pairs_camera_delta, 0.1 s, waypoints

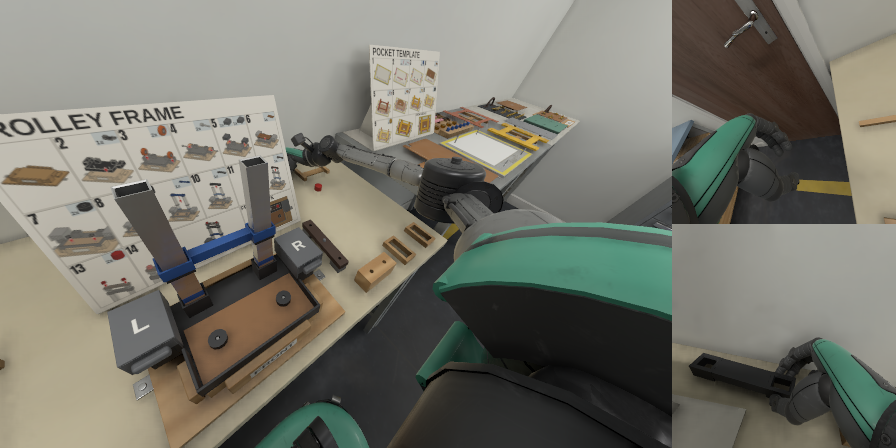R -195 -154 717, -64 66 40, -51 -75 41, 24, tips 16 27 124, 24 66 125, 6 66 125, -10 40 62, -21 40 56. L -601 265 -19, -16 70 69, 91 37 -17, 31, tips 15 -24 125, 24 -70 125, 6 -70 125, -10 -40 66, -21 -39 60. Base. Head -42 34. Camera 1199, 16 -70 -69

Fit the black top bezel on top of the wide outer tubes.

R: position x=+2 y=-11 z=-10 rotation rx=+0.5 ry=+0.4 rz=-0.2 grip=-16 thumb thumb_x=+1 thumb_y=+15 thumb_z=-4 index index_x=-1 index_y=-8 index_z=-2 middle middle_x=+1 middle_y=-6 middle_z=-2 ring ring_x=+0 ring_y=+0 ring_z=-3 little little_x=+0 little_y=+0 little_z=-1 | L: position x=+0 y=+0 z=+0 rotation rx=-0.1 ry=-0.3 rz=-0.2 grip=-1 thumb thumb_x=+0 thumb_y=+0 thumb_z=+0 index index_x=+0 index_y=-1 index_z=+0 middle middle_x=+0 middle_y=+0 middle_z=+0 ring ring_x=+0 ring_y=+0 ring_z=+0 little little_x=+0 little_y=+0 little_z=+0 | base forward=+0 left=+0 turn_left=+0.0 | head pan=+0.9 tilt=+0.1
